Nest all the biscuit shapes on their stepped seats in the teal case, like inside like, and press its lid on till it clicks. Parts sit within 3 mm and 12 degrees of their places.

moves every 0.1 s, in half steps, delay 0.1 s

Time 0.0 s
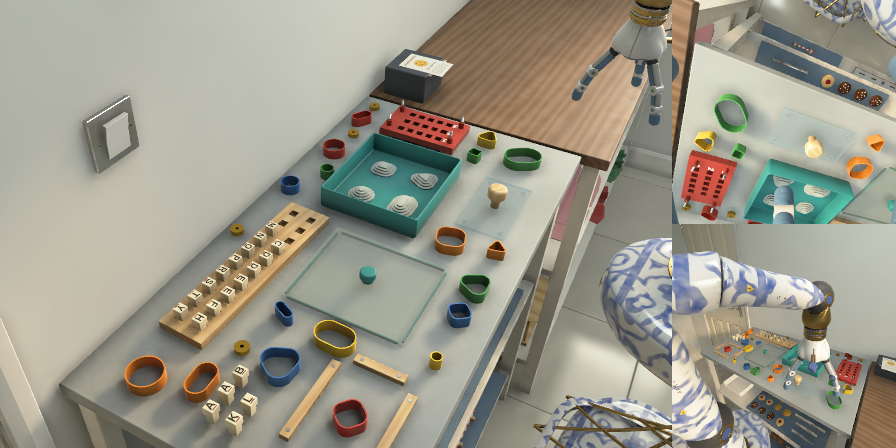C540 R631655539500600500442500419142t500418647i571541647m429541647e680581475

hold
B503500503
B512501509
B524501518
B533502525
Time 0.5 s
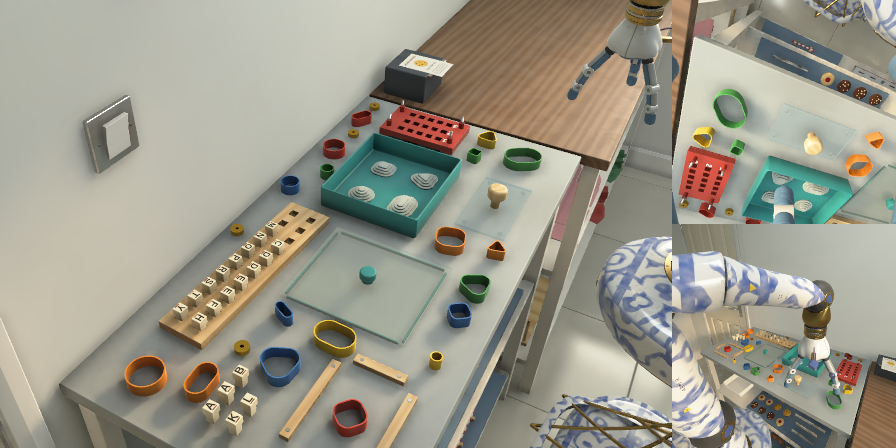C540 R628654539500600500443500418142t500418647i571541647m429541647e679582476

B537502528
B537502527
B532502524
B523501518
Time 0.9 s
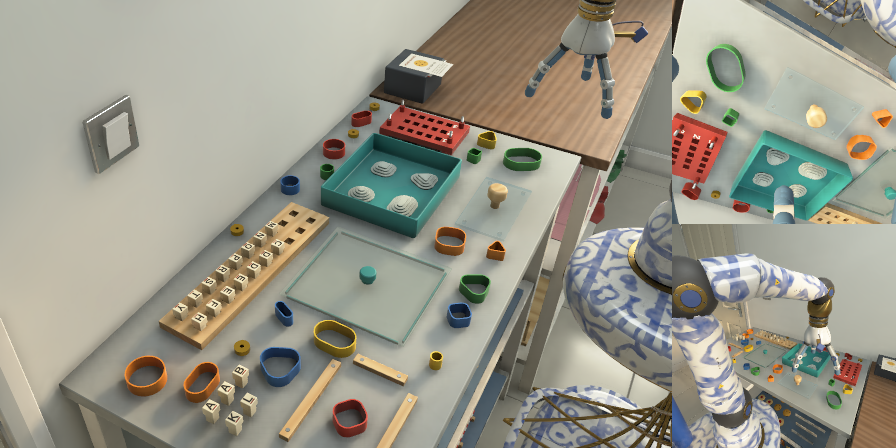C540 R606655544500600500451500413142t500418647i571541647m429541647e662581486

B511500509
hold
hold
hold
